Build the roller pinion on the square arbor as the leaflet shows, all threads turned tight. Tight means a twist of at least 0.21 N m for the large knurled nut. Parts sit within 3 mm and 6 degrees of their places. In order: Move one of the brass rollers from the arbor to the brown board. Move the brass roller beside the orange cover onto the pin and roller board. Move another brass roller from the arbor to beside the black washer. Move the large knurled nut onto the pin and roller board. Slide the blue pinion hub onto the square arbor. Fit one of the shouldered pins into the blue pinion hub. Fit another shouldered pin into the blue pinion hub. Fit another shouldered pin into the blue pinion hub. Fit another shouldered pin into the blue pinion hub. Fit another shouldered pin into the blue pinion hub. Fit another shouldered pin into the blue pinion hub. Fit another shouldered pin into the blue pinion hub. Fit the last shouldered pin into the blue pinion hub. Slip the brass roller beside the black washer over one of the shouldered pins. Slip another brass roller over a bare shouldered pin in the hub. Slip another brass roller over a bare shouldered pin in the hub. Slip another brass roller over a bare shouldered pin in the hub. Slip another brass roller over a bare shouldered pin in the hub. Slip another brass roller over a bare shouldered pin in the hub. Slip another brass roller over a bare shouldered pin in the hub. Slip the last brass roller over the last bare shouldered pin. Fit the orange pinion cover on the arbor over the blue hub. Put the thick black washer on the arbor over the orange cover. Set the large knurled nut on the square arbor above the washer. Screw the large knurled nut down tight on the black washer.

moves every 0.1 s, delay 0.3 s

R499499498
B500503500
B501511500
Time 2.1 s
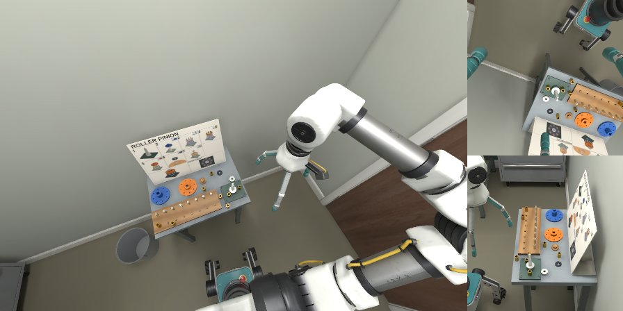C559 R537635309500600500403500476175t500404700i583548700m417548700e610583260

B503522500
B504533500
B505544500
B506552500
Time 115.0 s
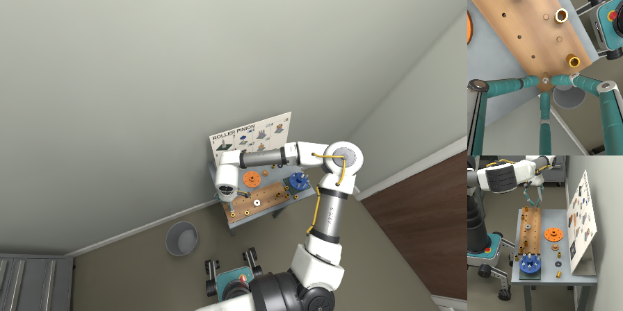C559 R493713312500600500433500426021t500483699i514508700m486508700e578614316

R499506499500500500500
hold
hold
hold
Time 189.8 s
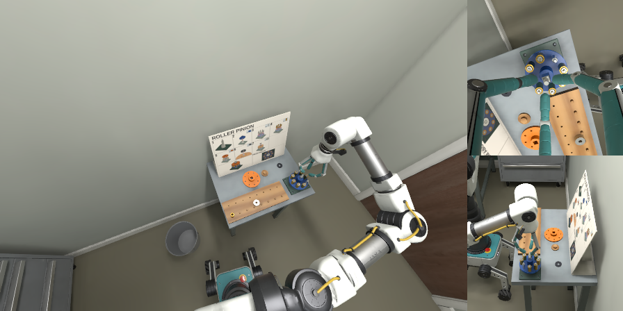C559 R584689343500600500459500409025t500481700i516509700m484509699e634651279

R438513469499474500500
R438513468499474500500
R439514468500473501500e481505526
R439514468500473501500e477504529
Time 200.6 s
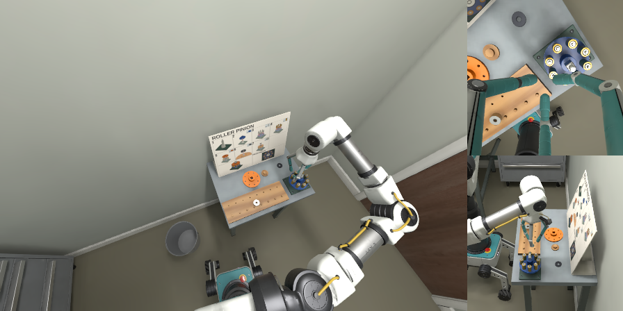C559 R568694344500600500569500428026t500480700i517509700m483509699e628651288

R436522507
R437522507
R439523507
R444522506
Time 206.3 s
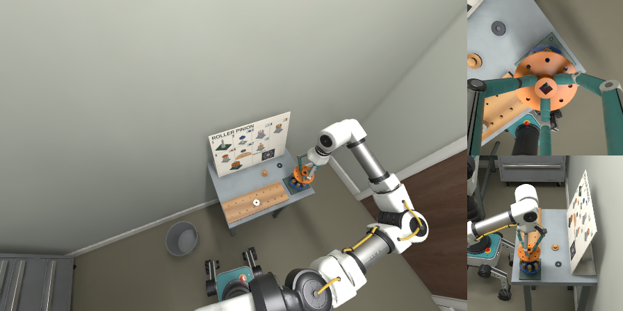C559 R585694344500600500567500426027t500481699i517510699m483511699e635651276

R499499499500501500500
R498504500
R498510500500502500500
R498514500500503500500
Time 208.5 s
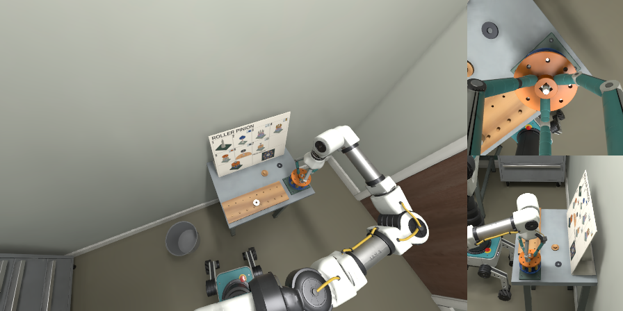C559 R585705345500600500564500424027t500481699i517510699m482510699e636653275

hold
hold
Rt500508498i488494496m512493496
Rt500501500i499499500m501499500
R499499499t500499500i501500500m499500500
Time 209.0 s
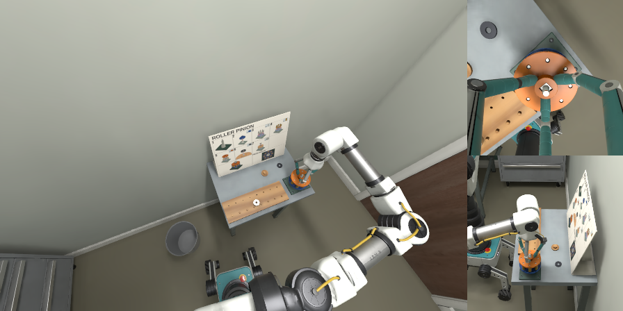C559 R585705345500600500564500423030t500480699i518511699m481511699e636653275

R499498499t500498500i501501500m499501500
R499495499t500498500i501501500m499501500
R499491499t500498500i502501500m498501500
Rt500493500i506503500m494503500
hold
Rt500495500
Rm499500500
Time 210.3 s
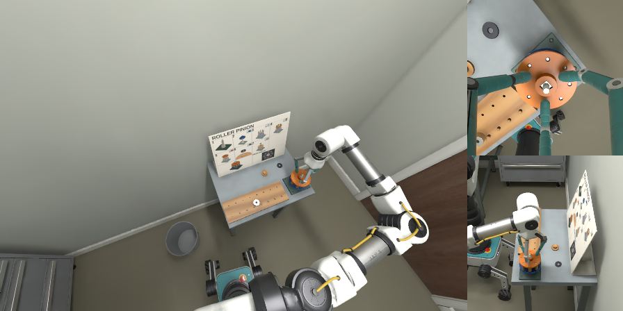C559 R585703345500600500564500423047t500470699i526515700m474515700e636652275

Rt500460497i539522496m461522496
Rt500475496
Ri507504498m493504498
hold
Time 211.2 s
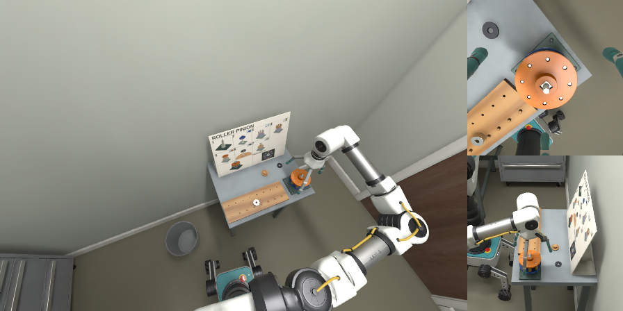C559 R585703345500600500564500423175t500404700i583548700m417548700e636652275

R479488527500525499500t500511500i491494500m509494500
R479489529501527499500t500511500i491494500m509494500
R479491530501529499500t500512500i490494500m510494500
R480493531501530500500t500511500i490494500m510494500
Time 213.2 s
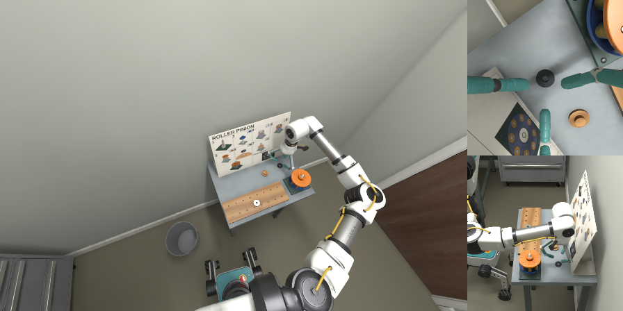C559 R566723372500600499434499425048t500470671i526515673m474515674e618658300

Rt500500498i501500497m499500497
Rt500500499i500500498m500500498
Rt500498499i502501498m498501497
hold
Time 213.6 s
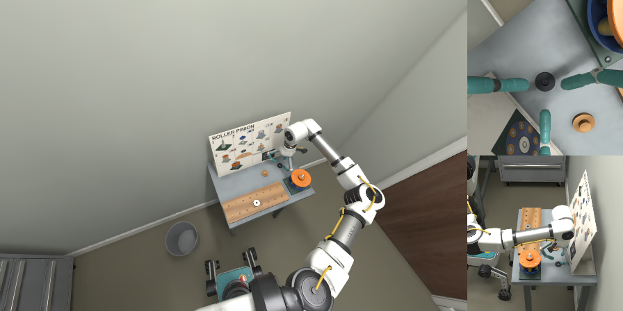C559 R566724372500600500432500426040t500473669i523513671m477513671e618658300

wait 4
R500508498
R500517498
R500525498
R499525499
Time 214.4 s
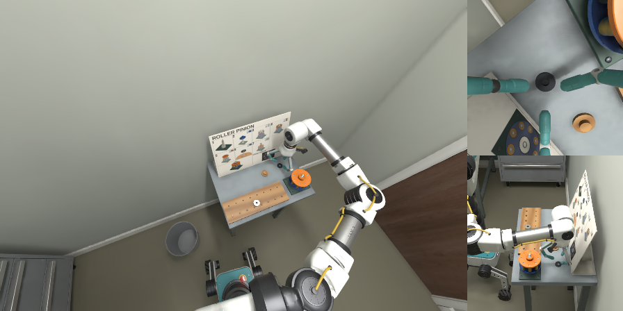C559 R566724372500600500432500426044t500471667i524514668m475514667e618658300

R499517499
R499509499
hold
hold
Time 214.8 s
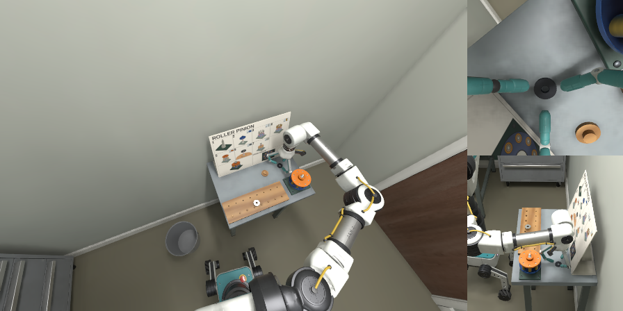C559 R566732372500600500432500426044t500471667i524514668m475514667e618661299

hold
hold
R499500498
R499502498
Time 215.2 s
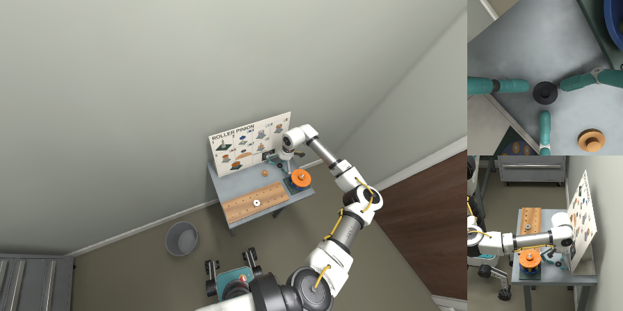C559 R566734372500600500432500426044t500471667i524514668m475514667e618661299

R500504499
R500504499
hold
R499498499
hold
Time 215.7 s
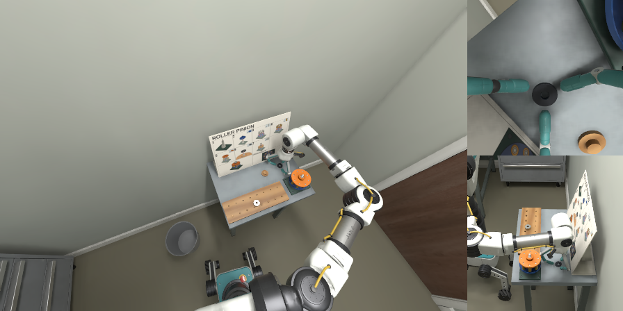C559 R566735372500600500432500426043t500472667i524514668m475514667e618662299

hold
Rt500499501
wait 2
Rt500503501i497498500m503499501
Rt500505500i495498500m504498500
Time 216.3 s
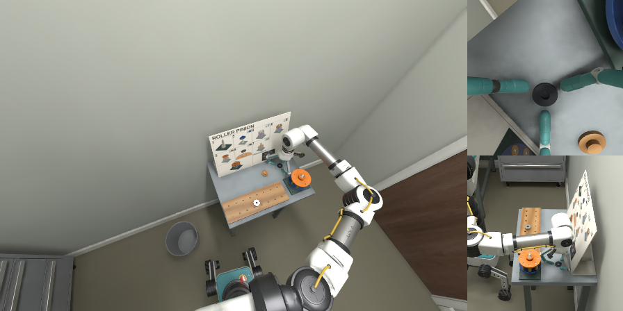C559 R566734372500600500432500426044t500472667i524514668m475514667e618662299

Rt500505500i495498500m504498500
Rt500505500i495498500m505497500
Rt500505500i496497500
Rt500505500i496497500m504497500
Rt500501500i500499500m504497500
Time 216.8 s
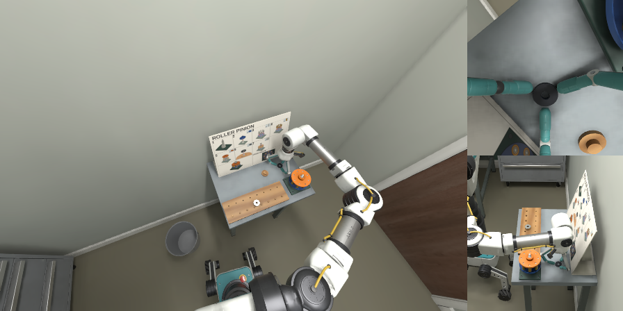C559 R566734372500600500432500426032t500477668i519511668m480511668e618662299

Rt500502499i498499499m502499499
R499500499t500504497i495497497m505498497
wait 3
Rm504497498
Rt500503499i494497497m505497497
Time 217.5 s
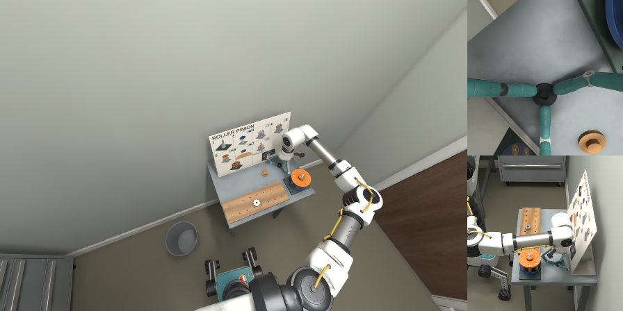C559 R566734372500600500432500426024t500482665i516509667m484510667e618662299

Rm506496497
Rt500504499i493496497
Rm507496497
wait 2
R500494499
R500485499
R500471498
R501456496t500503499i495498498m504498498
R503447492t500503498
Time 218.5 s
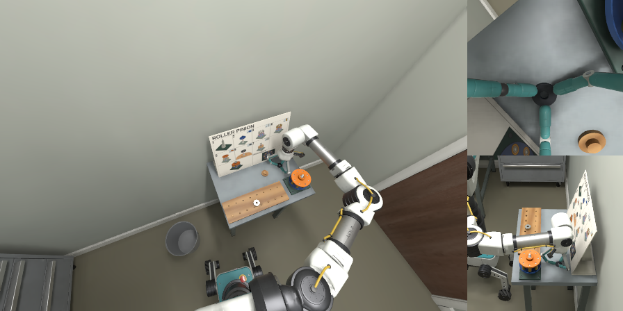C559 R566733372500600500433500426024t500482666i516509667m484509667e618661299

R508444486
R515448477
R521455468
R526465460
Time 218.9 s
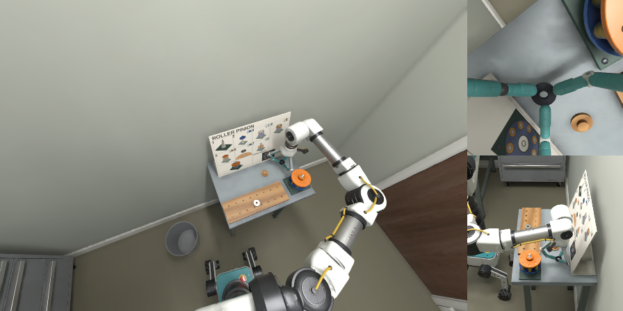C559 R568719370500600500432500426024t500482666i516509667m484509667e620657298

R529473455
R531480453
R531485453
R526491459
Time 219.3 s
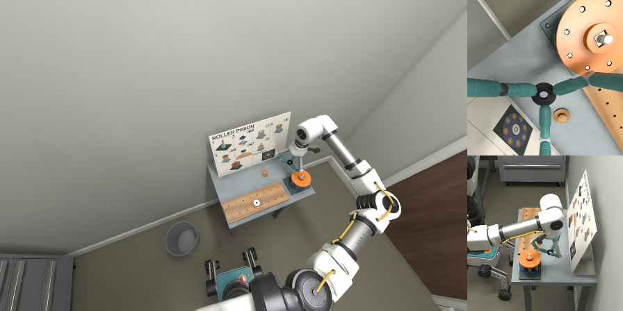C559 R575706360500600501433501426024t500482666i516509667m484509667e627654289

R519498469
R511502481
hold
hold
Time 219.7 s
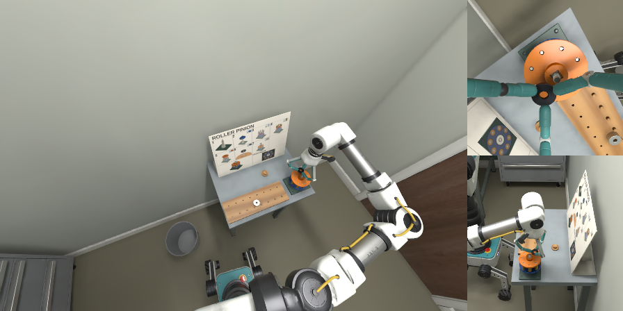C559 R584703347500600501432500426024t500482666i516509667m484509667e635653277

R500499498499500500500
hold
hold
hold
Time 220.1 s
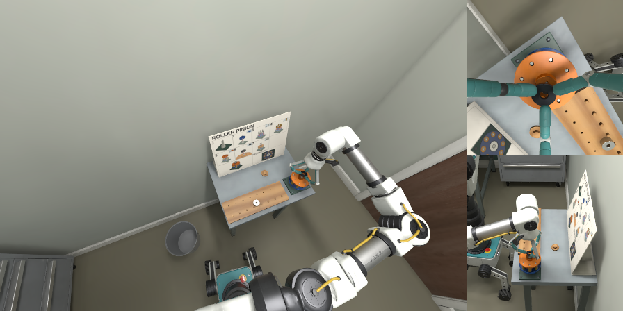C559 R586704344500600500433500426024t500482666i516509667m484509667e636653274

R498500497
R497502496
hold
R498502497t500504498i496497498m504497498
R499501498
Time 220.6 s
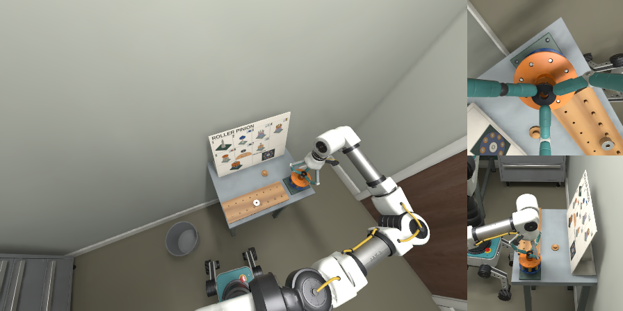C559 R586704344500600499433499426024t500482666i516509667m484509667e636653274

hold
R500501499
hold
R499501499
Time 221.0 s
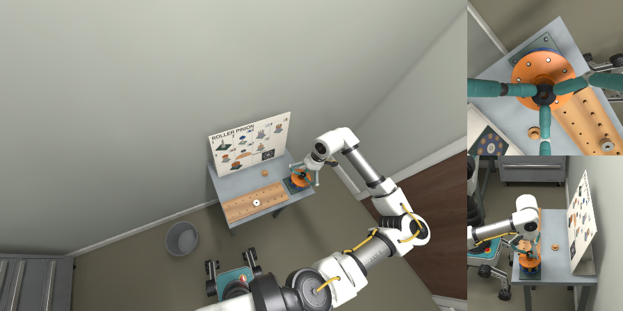C559 R585705344500600499432499426024t500482666i516509667m484509667e636653274

hold
R499501499
hold
R499500499
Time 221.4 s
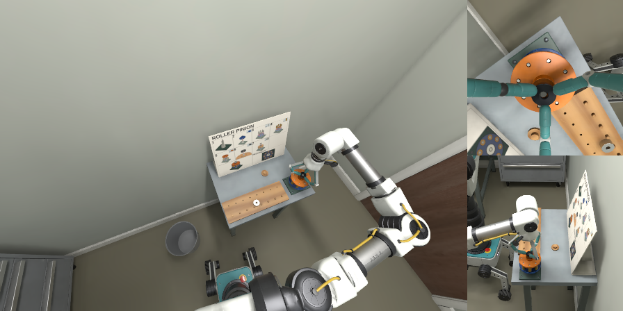C559 R585706344500600499432499426024t500482666i516509667m484509667e637653274

R499501499
R499502498
R499504498
R499505498
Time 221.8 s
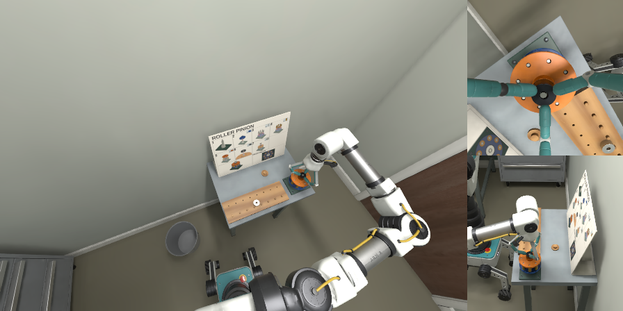C559 R585707344500600499433499426024t500482666i516509667m484509667e637653274

R499506498
hold
hold
Rt500505498i496496498
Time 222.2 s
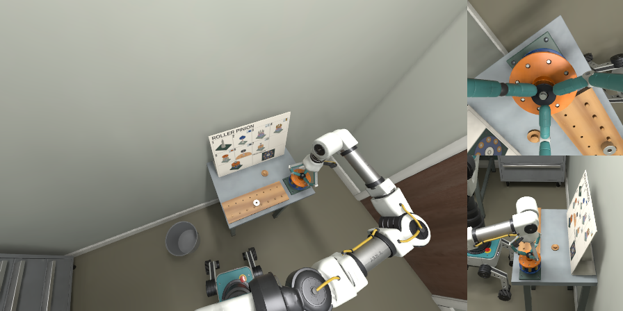C559 R585708344500600499432499426024t500482666i516509667m484509667e637653273

Rt500506497i496496497m505497497
Ri495495497m506496497
hold
Rt500503499i497498499m503498499
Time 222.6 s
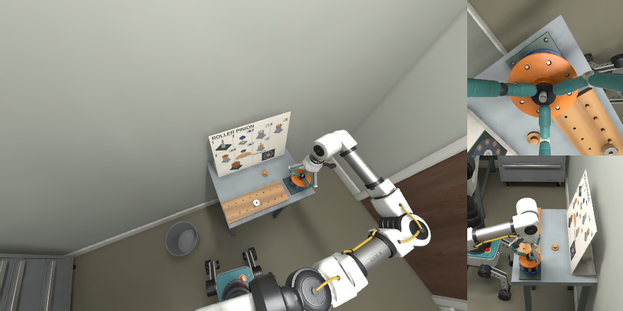C559 R585709344500600499432499426024t500482666i516508667m484509667e637653273

R499498499t500501500i499500500m500500501
Rt500499500i501501500m499501500
R499497499t500498500i502501500m498501500
R499494499t500497500i503502500m497502500
R499487499t500495500i505503500m496502500
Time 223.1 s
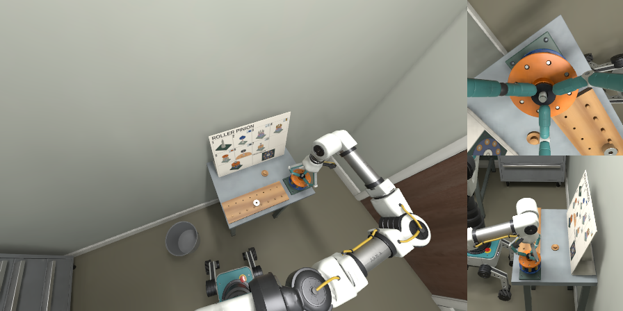C559 R585709344500600499433499426024t500481666i516508667m483509667e637653273

R500482499t500494501i506504500m495503500
R500478499m496503500
R499481499
R499487499
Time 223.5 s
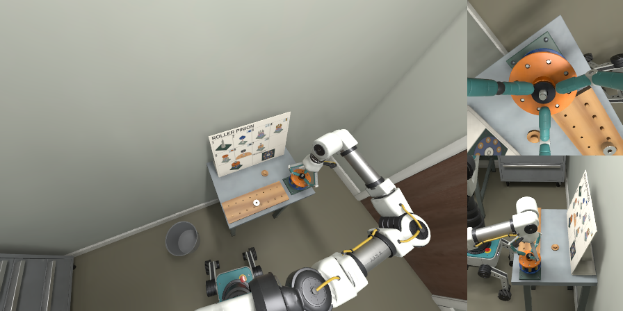C559 R585706344500600499432499426036t500476666i521512667m479512667e637653274

Rt500499500
hold
hold
Rt500499501i500501501m500500501
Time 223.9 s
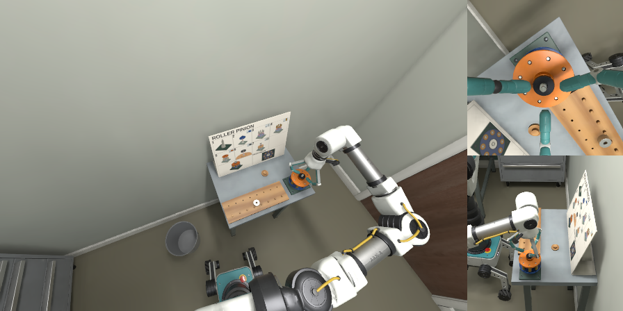C559 R585702344500600500432500426041t500473667i524513667m476514667e636652274

Rt500491510i507504510m493504510
Rt500470525i525514525m475514525
Rt500448529i545526529m455526529
Rt500451519i548528518m452528518
hold
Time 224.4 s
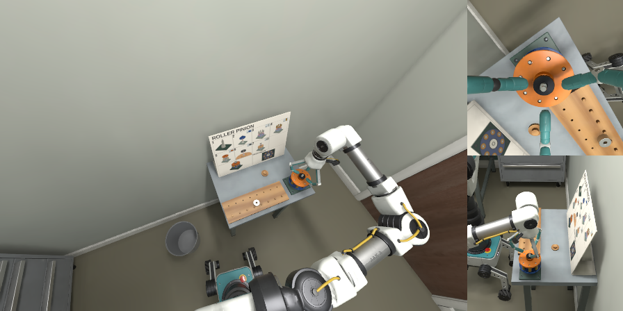C559 R585702344500600499432499426068t500458681i535520681m465520681e636652275

Rt500485500i512507500m488507500
Rt500493499
hold
R498498498t500503500i497498500m503498500
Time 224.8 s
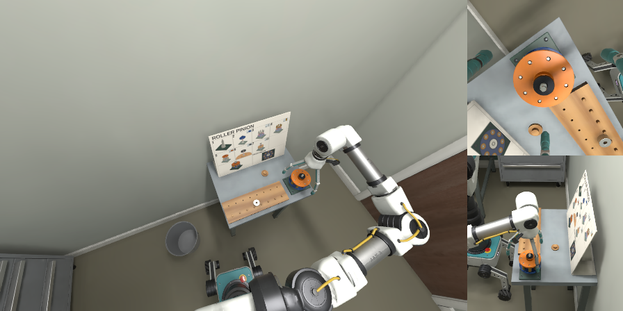C559 R585702344500600499433499426175t500408700i583548699m417548699e636652275

R490499494500495499500t500509500i492496500m508496500
R482499490500490500500t500512500i490494500m510494500
R473500486500484500500t500511500i490494500m510494500
R469501484500480500500t500512500i490494500m510494500
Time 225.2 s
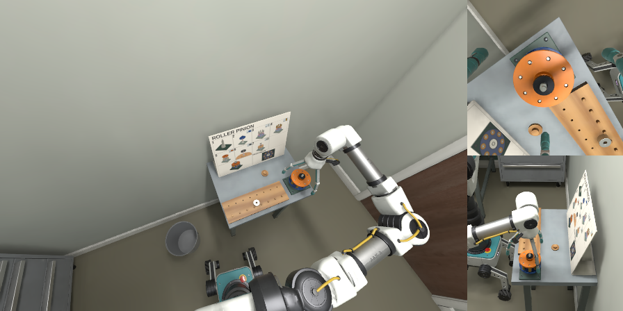C559 R585702343500600499433500426170t500409700i579546700m421546700e636652275

R466501483500476500500t500512500i490494500m510494500e496498508
R465501483500473500500t500511500i490494500m510494500
R465501482500471500500t500511500i490494500m510494500
R465501482500470500500t500511500i490494500m510494500
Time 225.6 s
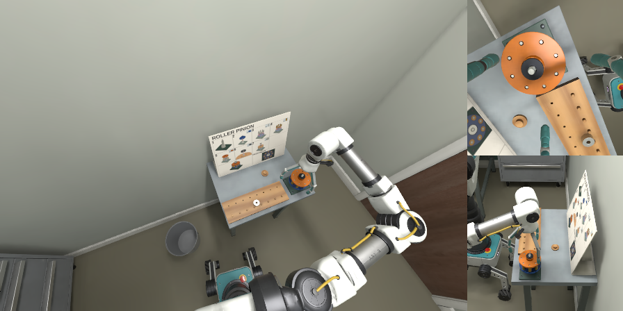C559 R576703339500600500449500414137t500425700i565538700m435538700e635653277

R465501482500468501500t500511500i490494500m510494500
R465501483500467501500t500512500i490494500m510494500
R465501482500466501500t500512500i490494500m510494500
R465501482500466500500t500512500i490494500m510494500
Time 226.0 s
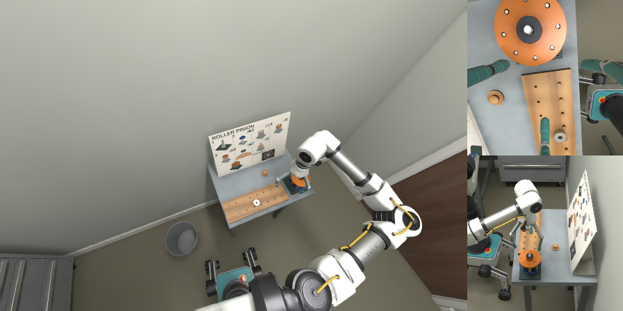C559 R565703334501600500480500402107t500440700i552530700m448530700e632652281

R465501482500466500500t500512500i490494500m510494500
R465501482500466500500t500512500i489494500m510494500
R465501482500467500500t500512500i489494500m511494500
R465502482500467500500t500511500i489494500m511494500e487501518
